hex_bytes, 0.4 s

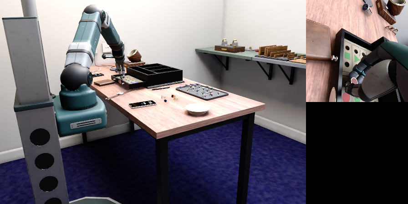R -216 364 1652, 8 100 -4, 3 4 100, 10, tips 15 34 124, 21 59 125, 4 58 125. Base. Camera 419, -1 31 95, 100 3 0

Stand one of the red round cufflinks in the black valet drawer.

80A80183D800800800FFF7F07EF8038088077FE800800800800800800
